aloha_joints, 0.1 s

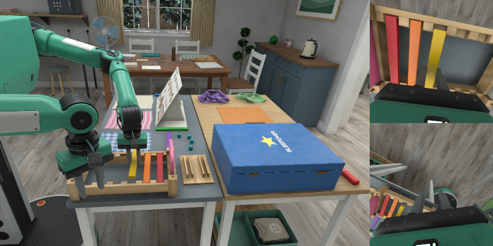R joints 111 75 -120 104 -88 80 -104, 521 -487 260, 0 -1 -100, -75 -66 1, 36. L joints 78 -7 -105 65 -96 73 -15, 577 -148 89, 0 1 -100, -100 -2 0, 24. Torso joints 721. Base. Camera 702 -946 688, 9 88 -47, 100 -8 4
[1.356, -0.114, -1.833, 1.127, -1.671, 1.272, -0.268, 0.22, 1.940, 1.315, -2.087, 1.822, -1.530, 1.399, -1.809, 0.33, 0.721, 0.000, 0.000, 0.000]

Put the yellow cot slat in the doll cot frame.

[1.353, -0.122, -1.833, 1.117, -1.672, 1.271, -0.270, 0.00, 1.940, 1.316, -2.087, 1.822, -1.530, 1.399, -1.809, 0.33, 0.721, 0.000, 0.000, 0.000]
